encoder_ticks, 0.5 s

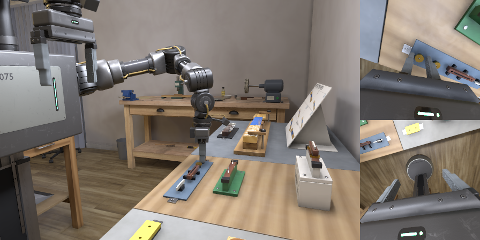R joints 160 11 -124 117 -40 54 -161, 376 -91 334, 0 0 -100, 0 -100 0, 110. L joints 108 45 -123 103 -68 8 160, 514 361 28, 0 0 -100, 24 -97 0, 30. Torso joints 685. Base. Camera 779 -487 339, -38 91 -19, 92 38 -3
3867,2173,640,3376,1587,2658,220,110,3280,2557,651,3216,1273,2144,3864,30,685,0,0,2048

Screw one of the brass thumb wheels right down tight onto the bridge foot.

3867,2174,640,3376,1587,2657,220,110,3284,2557,652,3218,1270,2147,3860,17,685,0,0,2048
